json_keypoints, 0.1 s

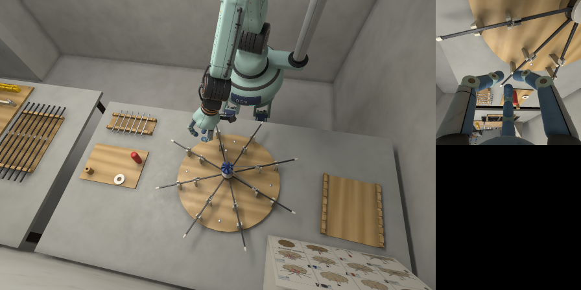R 351 -131 143, 11 -27 -96, 94 -28 19, 19, tips 0 -18 146, 15 9 146, -16 9 147. Base. Camera 793 63 929, -46 -14 -88, -20 98 -5
{"arm": {"points": [338.1, -98.7, 257.9, 332.8, -125.4, 139.4, 369.9, -136.5, 146.8], "thumb": [0.0, -17.6, 146.4], "index": [15.4, 8.7, 146.5], "middle": [-15.5, 8.8, 146.5]}, "base": [0.0, 0.0, 0.000]}

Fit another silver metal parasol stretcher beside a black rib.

{"arm": {"points": [326.5, -163.6, 256.6, 319.8, -181.6, 136.4, 354.1, -200.9, 144.1], "thumb": [0.0, -18.1, 147.2], "index": [15.9, 9.0, 147.0], "middle": [-15.9, 8.9, 147.0]}, "base": [0.0, -0.1, 0.000]}
